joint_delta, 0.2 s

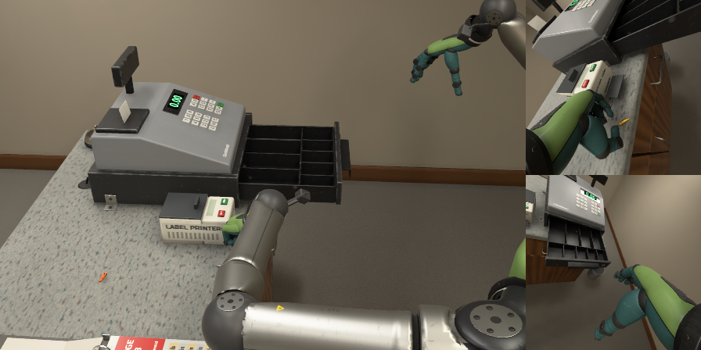R joints 85 50 -42 88 69 -99 18, 596 -336 307, 0 0 -100, 99 16 0, 96, tips 15 -12 123, 21 106 124, 4 106 125, -13 107 122, -28 104 102. L joints 82 43 -90 92 53 -62 58, 650 192 19, 0 0 -100, -100 2 0, 9, tips 17 -30 106, 18 -64 108, 7 -43 74, -10 -40 66, -22 -40 59. Camera -163 743 874, 67 -49 -55, -60 -80 -2

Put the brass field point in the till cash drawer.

L496496499499494501506501t500500501i500501500m500501499r500500500l500500500
